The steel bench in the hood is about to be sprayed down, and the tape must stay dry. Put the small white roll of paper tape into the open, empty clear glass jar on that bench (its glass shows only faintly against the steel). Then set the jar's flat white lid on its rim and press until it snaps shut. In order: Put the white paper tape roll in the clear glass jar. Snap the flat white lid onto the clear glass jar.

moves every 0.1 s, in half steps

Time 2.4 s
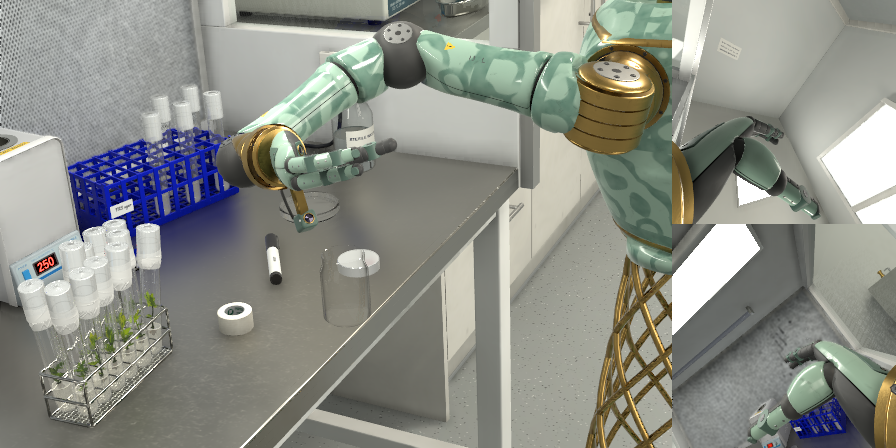C525 R532580640422498437440472575081t513490603i518589604m503590605e634595651 L501589484592474471535519592081t513510603i518411604m503411605e513584544

L433558610581542535500e532440525
L446534619575540528500e534448521
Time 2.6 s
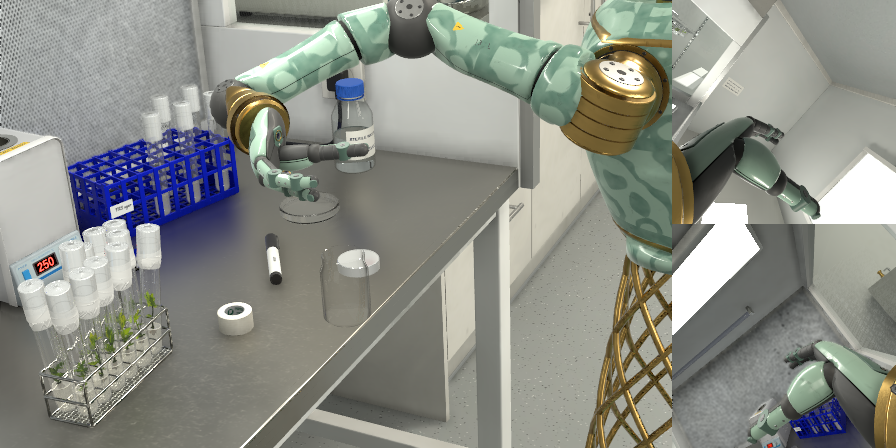C525 R532580640422498437440472575081t513490603i518589604m503590605e634595651 L493596496587499451549497587081t513510603i518411604m503411605e517576547

R503496494 L460514620566538523500e532456517
L473500613556534517500e527464512
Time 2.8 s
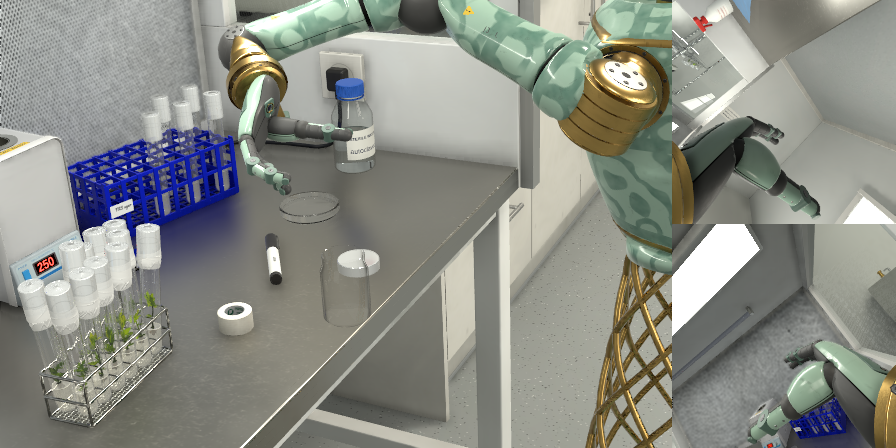C525 R533580640422498437440472575081t513490603i518589604m503590605e634596651 L486598513575525439566478572081t513510603i518411604m503411605e521571549

L484492596547528514500
L492490575537522509500
